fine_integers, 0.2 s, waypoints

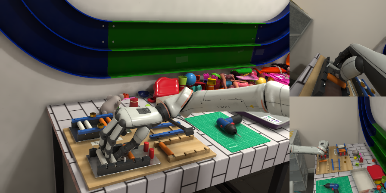R 601 303 52, 21 50 -84, 20 82 53, 13, tips 21 47 177, 34 81 178, 9 82 177, -15 61 79, -31 60 72. Camera -23 685 539, 73 -58 -37, -60 -80 7
60108,30345,5235,3720,28600,8122,1337,2137,4721,17686,3398,8134,17828,911,8243,17747,-1474,6112,7937,-3135,5969,7215

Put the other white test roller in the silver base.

60083,30205,7060,3751,28558,8145,2115,2131,4435,17686,3401,8673,17828,909,8627,17755,-1491,6087,8017,-3045,5912,7242
